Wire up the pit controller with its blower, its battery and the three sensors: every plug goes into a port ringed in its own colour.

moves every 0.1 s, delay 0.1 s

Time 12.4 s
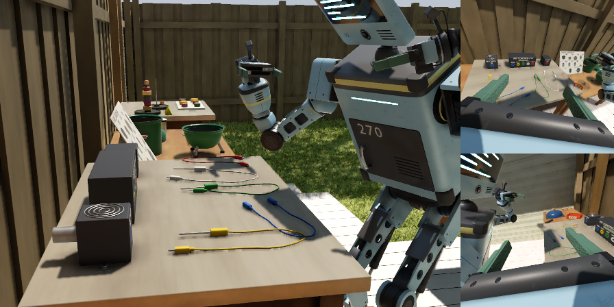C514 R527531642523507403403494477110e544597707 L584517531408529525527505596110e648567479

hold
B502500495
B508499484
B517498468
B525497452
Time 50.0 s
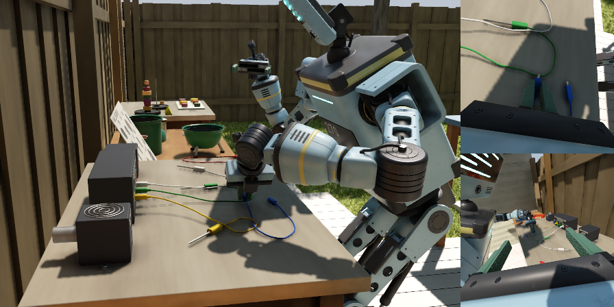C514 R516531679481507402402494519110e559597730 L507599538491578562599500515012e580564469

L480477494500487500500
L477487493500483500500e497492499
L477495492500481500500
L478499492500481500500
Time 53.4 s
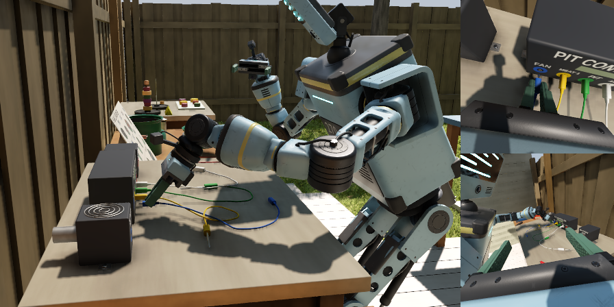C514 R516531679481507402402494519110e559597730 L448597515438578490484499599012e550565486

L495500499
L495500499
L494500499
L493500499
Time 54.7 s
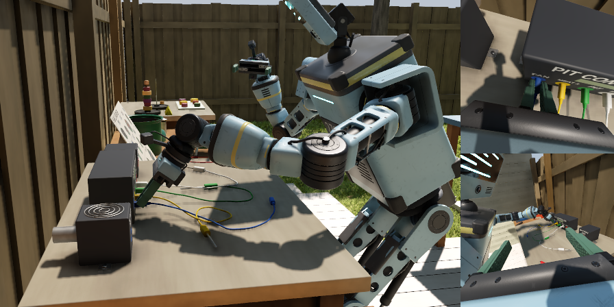C514 R516531679481507402402494519110e559597730 L444597514440579491484499599012e547564489

L489500498499500502500
hold
L489500498
hold
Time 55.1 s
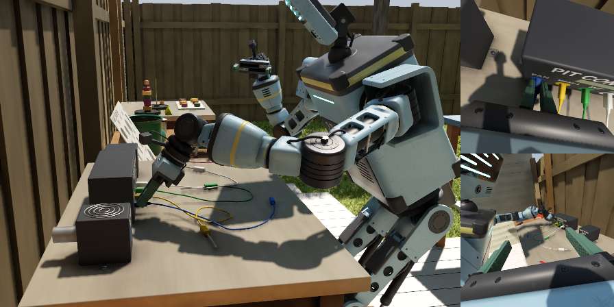C514 R517531679481507402402493519110e559597730 L444597514441580490484500599012e546564490

hold
L494500499
L498500499
L500500500
L502500500
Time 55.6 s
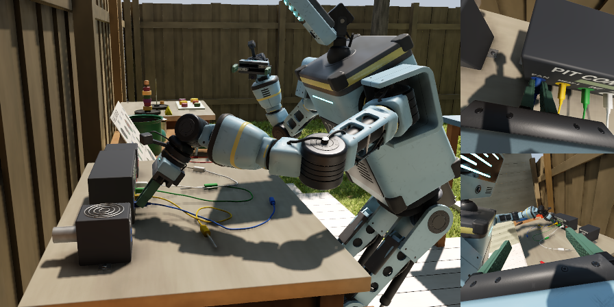C514 R516531679481507402402494519110e559597730 L444597514439579490484500599012e547564489

L502499501
hold
hold
L502499501500500500528
hold
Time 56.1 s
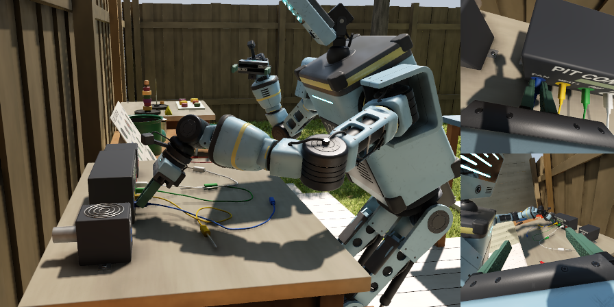C514 R516531679481507402402494519110e559597730 L444597514438578490484500599012e547564488

hold
hold
hold
hold
L501498500
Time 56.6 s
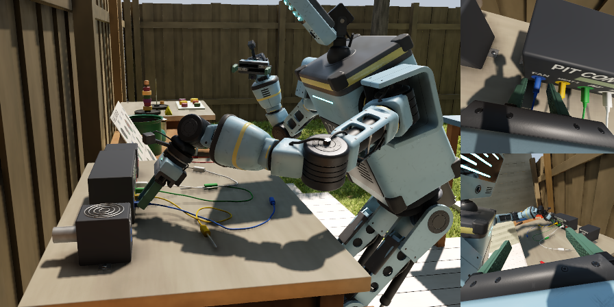C514 R516531679481507402402494519110e559597730 L444597514438578490484500599040e548564488

L504493500
L509485501500501500500
L516476503500502500500
L522477506500506500500
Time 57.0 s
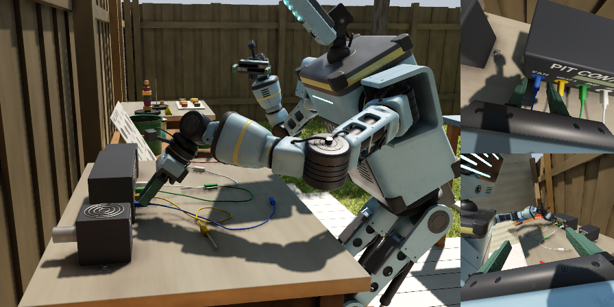C514 R516531679481507402402494519110e559597730 L446594514438578490485500599040e549563487

L526487509500513500500
L527498510500517499500e523496481
L527502510501519499500
L527503510501519499500
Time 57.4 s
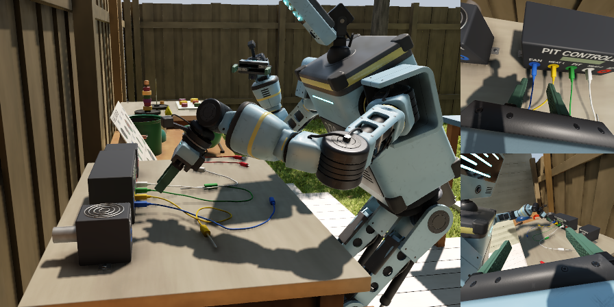C514 R516531679481507402402494519110e559598730 L458588518438578502504500600040e559560478

L528503510500519500500
L528503511500519500500
L528503511500519500500
L528503510500519499500
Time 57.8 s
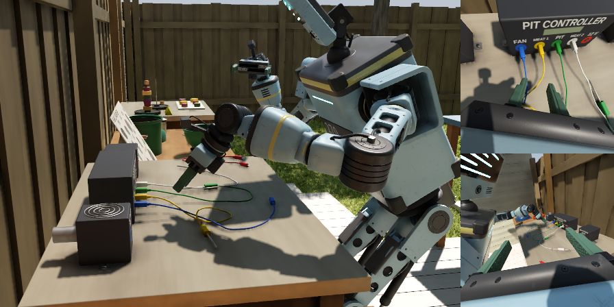C514 R516531679481507402402494519110e559597730 L470589523441578520532500595040e569560472

L528503510501519499500
L528503510501519500500
L529504510500519500500
L529503510500519499500
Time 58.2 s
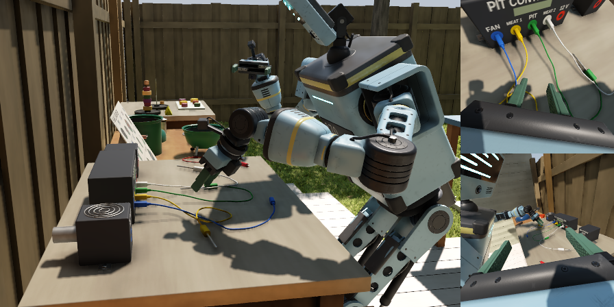C514 R516531679481507402402494519110e559597730 L482590527449578535557500582040e577559469

L530503510500519499500
L530502510500519500500
L530503509500519500500
L529503509500520499500
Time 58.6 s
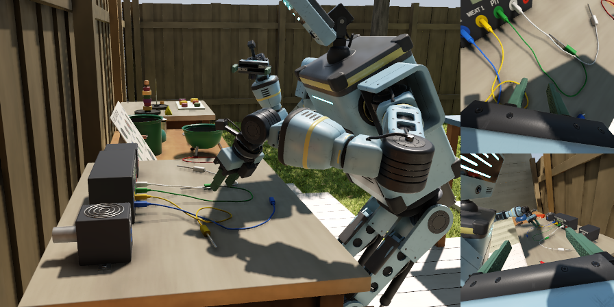C514 R516531679481507402402494519110e559597730 L494591531459578546575500566040e582559467

L529503509500520499500e510495497
L530503509500519500500
L530502509501519500500
L530503508501519499500
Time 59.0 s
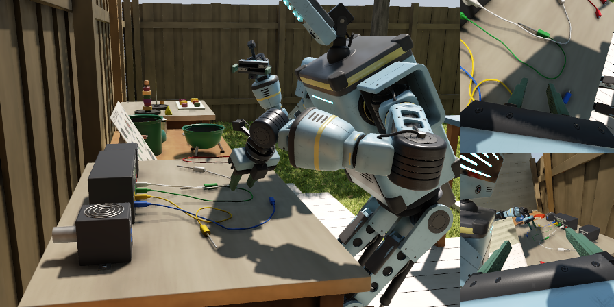C514 R516531679481507402402494519110e559597730 L506592535474579556591501542040e587557465

L530503508500519499500
L528503508500518500500
L525502507500515500500
L519502505500512499500
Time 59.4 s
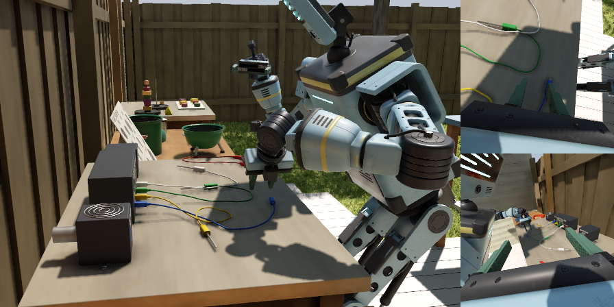C514 R516531679481507402402494519110e559597730 L519593538490578561599500515040e590557465

L512501503500508499500
L506501501500504500500
hold
L501500500
